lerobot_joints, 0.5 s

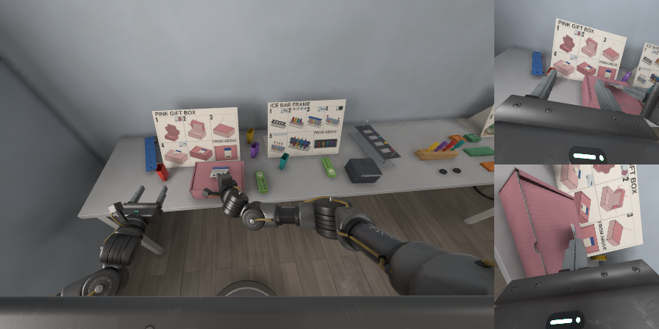R joints 44 2 -97 80 34 -49 -30, 577 123 994, 83 40 -40, 43 1 90, 0. L joints -9 50 -48 128 54 -24 20, 458 336 1080, 99 0 -15, 0 -100 0, 72. Torso joints 929. Base. Head 0 50. Camera 127 0 1620, 64 0 -77, 0 -100 0
{"right_j1.pos": 44.1, "right_j2.pos": 2.5, "right_j3.pos": -96.6, "right_j4.pos": 79.9, "right_j5.pos": 33.9, "right_j6.pos": -49.4, "right_j7.pos": -29.6, "right_grip.pos": 0, "left_j1.pos": -9.1, "left_j2.pos": 49.8, "left_j3.pos": -47.8, "left_j4.pos": 127.9, "left_j5.pos": 54.4, "left_j6.pos": -24.0, "left_j7.pos": 19.8, "left_grip.pos": 65, "t1.pos": 928.6, "forward.pos": 0.0, "left.pos": 0.0, "turn_left.pos": 0.0, "pan.pos": -0.1, "tilt.pos": 50.3}

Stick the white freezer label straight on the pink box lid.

{"right_j1.pos": 41.3, "right_j2.pos": 2.7, "right_j3.pos": -83.7, "right_j4.pos": 78.9, "right_j5.pos": 12.1, "right_j6.pos": -51.1, "right_j7.pos": -20.6, "right_grip.pos": 20, "left_j1.pos": -9.1, "left_j2.pos": 49.7, "left_j3.pos": -47.8, "left_j4.pos": 128.0, "left_j5.pos": 54.4, "left_j6.pos": -24.0, "left_j7.pos": 19.7, "left_grip.pos": 65, "t1.pos": 928.6, "forward.pos": 0.0, "left.pos": 0.0, "turn_left.pos": 0.0, "pan.pos": -0.2, "tilt.pos": 50.3}
